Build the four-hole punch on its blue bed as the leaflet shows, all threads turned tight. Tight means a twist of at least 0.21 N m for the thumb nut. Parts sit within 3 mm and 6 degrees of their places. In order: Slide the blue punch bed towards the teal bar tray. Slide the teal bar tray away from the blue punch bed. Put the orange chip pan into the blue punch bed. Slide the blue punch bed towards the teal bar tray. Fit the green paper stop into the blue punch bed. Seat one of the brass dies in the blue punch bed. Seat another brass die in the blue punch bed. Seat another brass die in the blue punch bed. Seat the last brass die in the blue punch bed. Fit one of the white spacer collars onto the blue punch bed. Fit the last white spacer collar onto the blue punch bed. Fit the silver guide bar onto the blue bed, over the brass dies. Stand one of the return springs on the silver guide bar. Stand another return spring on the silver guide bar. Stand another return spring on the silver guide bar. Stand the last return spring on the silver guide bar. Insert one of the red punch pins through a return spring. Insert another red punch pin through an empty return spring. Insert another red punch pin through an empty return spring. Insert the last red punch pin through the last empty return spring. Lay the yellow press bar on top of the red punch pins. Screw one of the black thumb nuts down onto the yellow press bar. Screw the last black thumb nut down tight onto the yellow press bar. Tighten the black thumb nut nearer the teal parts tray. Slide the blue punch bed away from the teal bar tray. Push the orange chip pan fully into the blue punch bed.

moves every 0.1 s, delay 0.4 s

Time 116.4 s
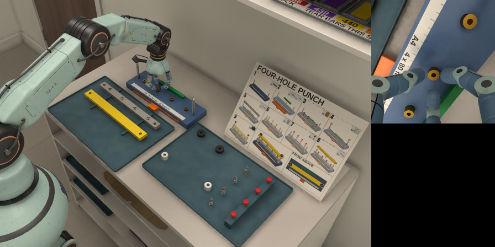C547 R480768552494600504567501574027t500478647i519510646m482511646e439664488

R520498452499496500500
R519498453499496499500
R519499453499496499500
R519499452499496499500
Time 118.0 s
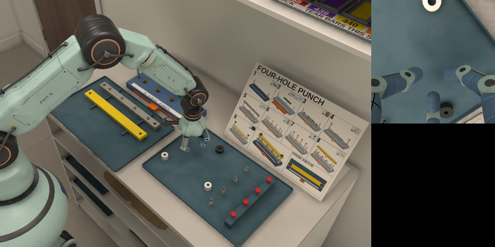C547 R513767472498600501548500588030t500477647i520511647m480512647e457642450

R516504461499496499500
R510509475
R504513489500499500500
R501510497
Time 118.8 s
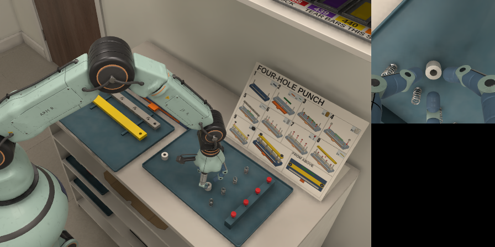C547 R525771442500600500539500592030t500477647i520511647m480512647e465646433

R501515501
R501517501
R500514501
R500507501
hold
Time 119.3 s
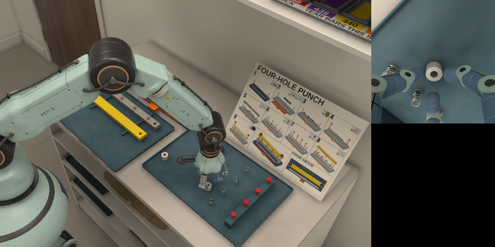C547 R525774442500600500539500592030t500477647i520511647m480512647e467649433

hold
Rt500506499i496498500m504497500
hold
Rt500506500i496498500m504497500
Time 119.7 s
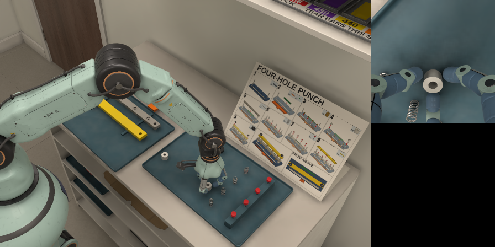C547 R526779443500600500539500592030t500477647i520511647m480512647e468651433

Rt500505500i496498500m505498500
Rt500499500i496497500m501500500
Rt500504498i494497497m506497497
Rt500509495i488493493m512493493
Rt500510495
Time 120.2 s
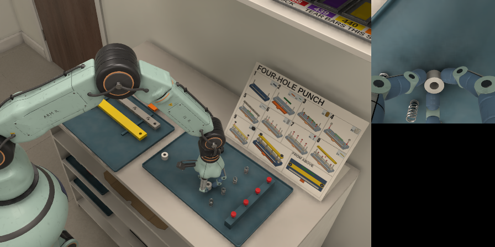C547 R526779442500600500539500592021t500482647i517510647m483509647e468651433

Rt500509496
hold
hold
R499491502
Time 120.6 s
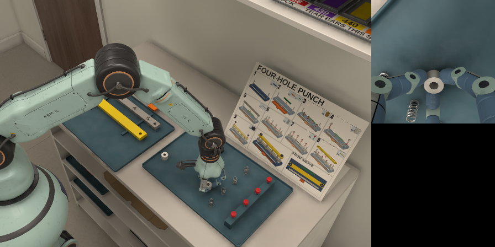C547 R526779443500600500539500592018t500483646i515508646m484509646e468651433

R496482507
R489481521500502500500
R482485535500503500500
R479487543500503500500
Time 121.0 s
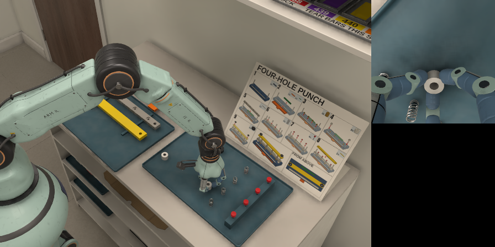C547 R526777443500600500539500592018t500484646i515508646m485508646e468650434

R477489545500504500500
R477490545500504500500t500509496m512493494
R477488546500504501500
R476488547500504501500i488494493
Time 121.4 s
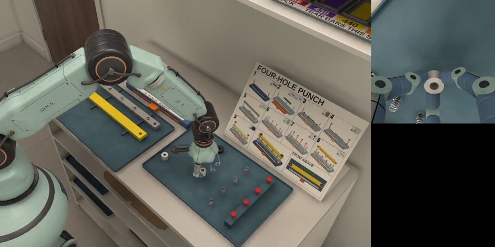C547 R520770454500600500542500591018t500484646i515508646m485508646e463645438

R477488546501503500500t500510495i487493493m513492493
R477488546501503500500
R477488546500503500500t500511495m514492493
R477489547500503501500i486492492m515492492
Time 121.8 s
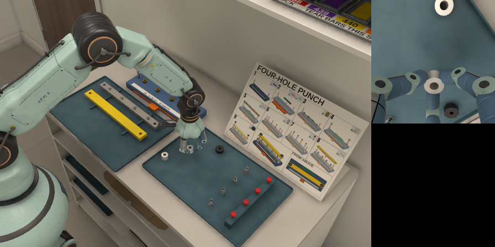C547 R509765474500600499548501588018t500484646i515508646m485508646e456640449

R476489547501503501500t500511495
R476489546501503500500t500512495i485491492
R477489545500503500500m516491491
R477490546500503500500
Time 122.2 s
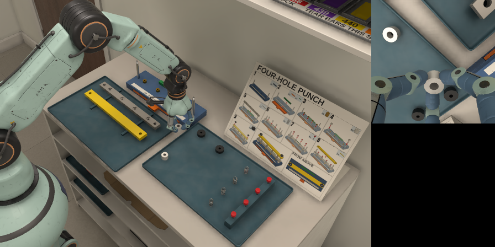C547 R499760495501600499552500586017t500484646i515508646m485508646e448637458

R476490547501503500500
R476490547501503500500
R476490547501503500500
R476491547500504501500
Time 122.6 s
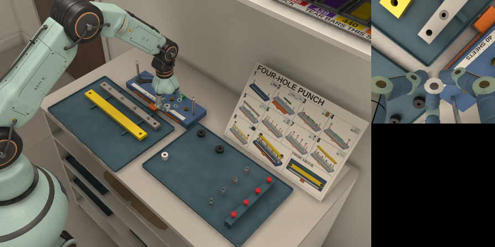C547 R487755518500600499556500583017t500484646i515509646m485508646e439637470

R476491548500504501500
R476491547501503500500
R476490547501503500500
R477490546501504500500
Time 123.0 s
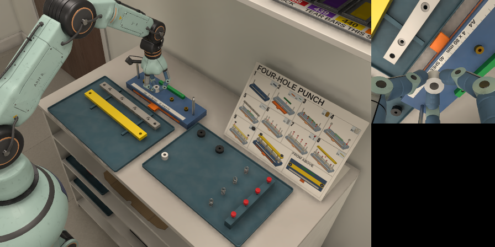C547 R476750538500600499560501580017t500484646i515509646m485508646e433641479

R477490546501505500500
R478491544500504500500
R480494539500503500500
R486503526501502500500
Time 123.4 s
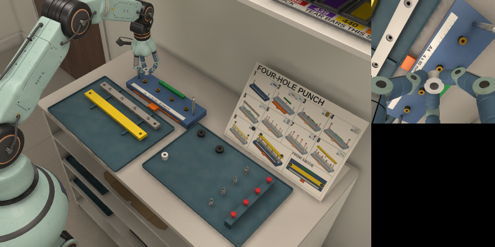C547 R465746559500600500565500576017t500484646i515509646m485508646e427650488

R494511512
R499509504
R501503501
hold
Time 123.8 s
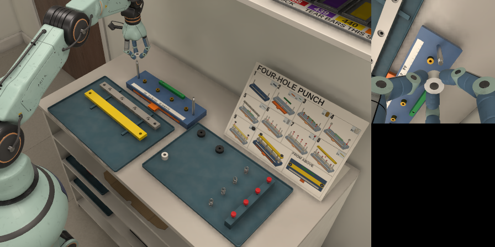C547 R457743574500600499568501573017t500484646i515509646m485508646e423661496

hold
R500501500
R500503500
R500504499499500501500
R500505499
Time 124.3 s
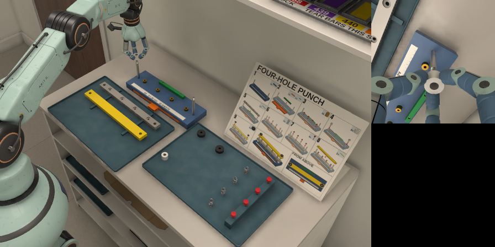C547 R456746576500600500568500573017t500484646i515509646m485508646e423666498

R500506500500500501500
R499505500t500512494m516492492
R500505500
R500506500
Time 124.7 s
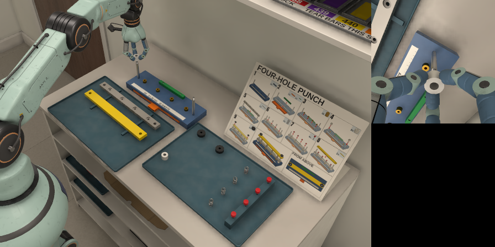C547 R456748576499600499568501573017t500484646i515509646m485508646e423667498

R500506500
R500505500
R500505500
R500506500
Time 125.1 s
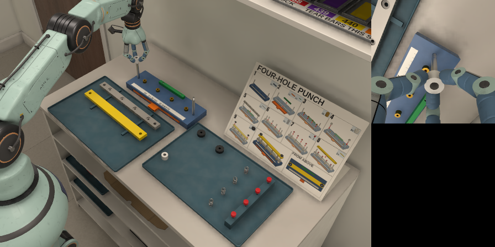C547 R456750576498600499568502573017t500485646i515508646m485509646e423669498

R500506500
R500504500
hold
hold
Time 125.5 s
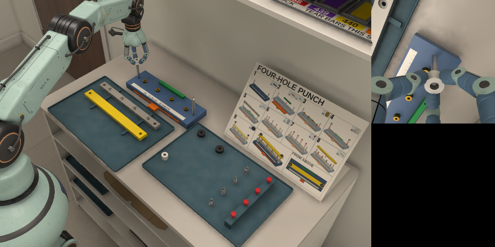C547 R456753576498600499568502573017t500485646i515508646m485509646e423670499

R500511500
R500524501
R500533501
R500534500
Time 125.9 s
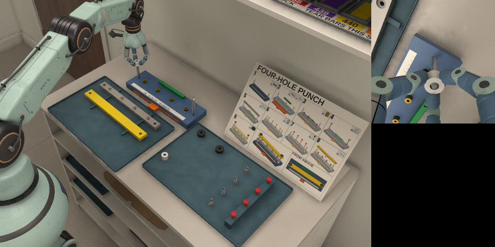C547 R456754576498600499568502573017t500485646i515508646m485509646e424671499

R500529500
R500519500
R500510500
hold
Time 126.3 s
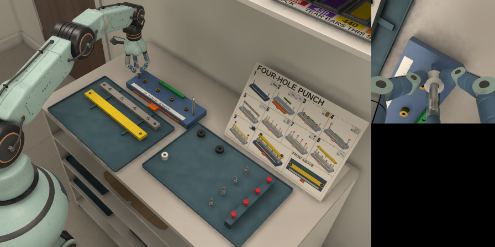C547 R456765576498600499568502573017t500485646i515508646m485508646e424676500

hold
Rt500509496i488493494m512493494
Rt500503499i496498498m504498498
Rt500499500i501500500m499501500
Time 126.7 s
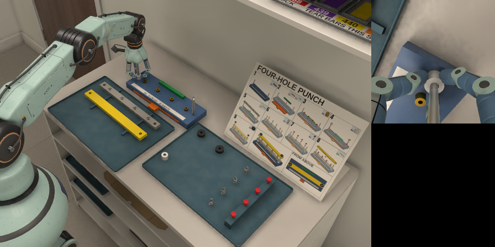C547 R456772576498600499568501573017t500485646i515508646m485509646e424682501

Rt500497500i503501500m497502500
Rt500495500i504502500m496502500
hold
Rt500497500
Rt500498500
hold
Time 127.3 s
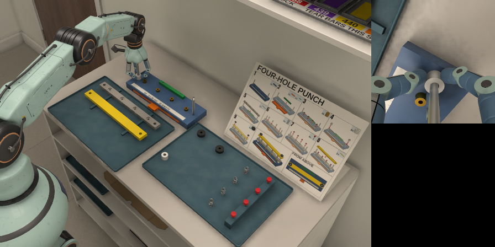C547 R456772576498600499568502573022t500482646i517509646m483510646e424682501

hold
R500487500
R500473500
R500460500
R500454499
R501457497
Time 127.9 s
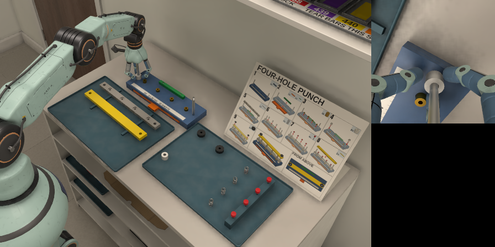C547 R456772576498600499568502573029t500477646i520511647m480511647e424682501

R502467492
R507484478499504500500
R512499462500507500500
R515507452500508500500
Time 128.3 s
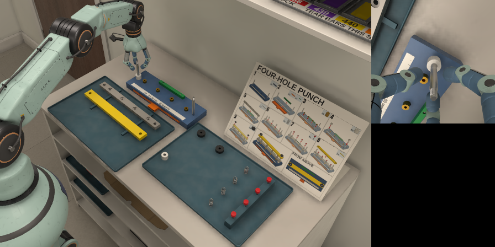C547 R456754576499600500568501573029t500477646i520511647m480511647e423668498

R516509449500508500500
R516509448500508500500
R515509449499508500500
R515509449499507500500
